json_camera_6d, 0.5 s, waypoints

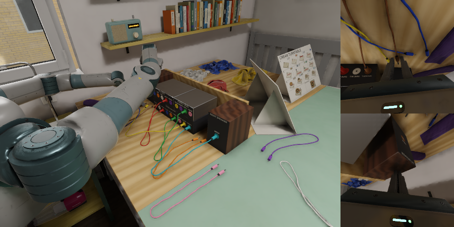R -111 -277 1215, -1 20 98, -97 -24 4, 2. L -193 -66 1214, 39 49 78, -77 -29 56, 22. Base. Camera 595, -7 -85 -53
{"right": {"position": [-0.111, -0.277, 1.215], "rotation": [-0.245, 0.949, -0.198, -0.970, -0.241, 0.043], "gripper": 0.002}, "left": {"position": [-0.193, -0.066, 1.214], "rotation": [-0.498, 0.826, -0.265, -0.775, -0.287, 0.563], "gripper": 0.022}, "base": [0.000, 0.000, 0.000]}

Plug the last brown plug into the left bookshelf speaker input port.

{"right": {"position": [-0.110, -0.257, 1.226], "rotation": [-0.255, 0.939, -0.232, -0.967, -0.251, 0.048], "gripper": 0.007}, "left": {"position": [-0.192, -0.062, 1.220], "rotation": [-0.497, 0.826, -0.266, -0.776, -0.286, 0.563], "gripper": 0.000}, "base": [0.000, 0.000, 0.000]}
